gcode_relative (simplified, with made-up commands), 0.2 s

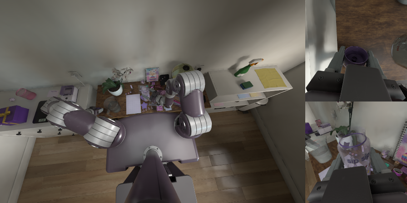R 413 11 934, 61 77 -15, 79 -62 3, 66. L 351 479 792, 49 -9 -87, -20 -98 -1, 56. Camera -1 -4 1731, 37 -4 -93, -11 -99 0

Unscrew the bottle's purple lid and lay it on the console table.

T1 G91 G1 X0.0 Y0.0 Z0.0 A0.0 B0.0 C0.0 S56.3
T2 G91 G1 X0.1 Y-0.3 Z-4.4 A0.0 B0.0 C0.0 S46.2
